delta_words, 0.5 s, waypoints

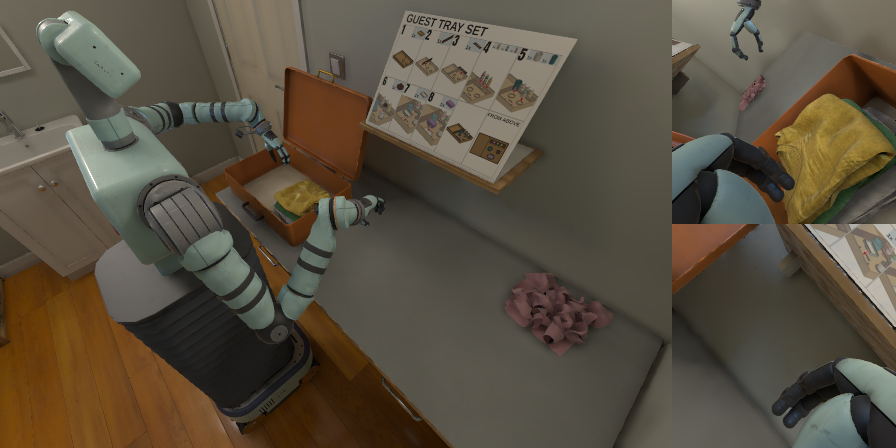R 60 622 622, 25 94 24, 66 -35 67, 35, tips 13 15 104, 18 63 105, 3 63 105. L -259 661 981, 9 99 -7, -79 11 61, 40, tips 12 -13 105, 18 -65 105, 3 -65 105. Base. Camera 836, -5 72 69, 100 7 0

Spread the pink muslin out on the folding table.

R right 3 down 2 near 4 tipaway 0 open 1t500500500m500500500 L right 3 up 1 near 3 tipaway 0 open 1t500500500i500500500m500500500 B499412469
